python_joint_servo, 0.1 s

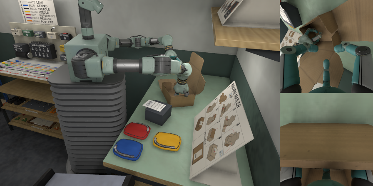R joints 93 6 -117 67 -95 73 58, 580 -8 3, 2 9 -100, -93 37 1, 20, tips 0 -19 133, 15 9 132, -15 9 133. L joints 74 50 -65 95 -101 83 120, 554 172 151, 15 -62 -77, -18 75 -64, 46, tips 0 31 133, 27 -16 133, -27 -15 133. Torso joints 309. Base. Camera 304 -1028 645, 1 87 -49, 100 -1 1
right.servo_j([1.631, 0.113, -2.040, 1.178, -1.651, 1.277, 1.014])
right.gripper.move(0.020)
right.move_thumb(0.000, -0.019, 0.133)
right.move_index(0.015, 0.009, 0.132)
right.move_middle(-0.015, 0.009, 0.133)
left.servo_j([1.294, 0.865, -1.134, 1.654, -1.765, 1.454, 2.096])
left.gripper.move(0.046)
left.move_thumb(0.000, 0.031, 0.133)
left.move_index(0.027, -0.016, 0.133)
left.move_middle(-0.027, -0.015, 0.133)
torso.move(0.309)
base.move(0.000, 0.000, 0.000)

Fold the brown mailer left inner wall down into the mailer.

right.servo_j([1.616, 0.116, -2.042, 1.179, -1.656, 1.262, 1.021])
right.gripper.move(0.029)
right.move_thumb(0.000, -0.018, 0.133)
right.move_index(0.026, 0.016, 0.140)
right.move_middle(-0.016, 0.009, 0.133)
left.servo_j([1.288, 0.959, -1.196, 1.614, -1.790, 1.516, 1.947])
left.gripper.move(0.047)
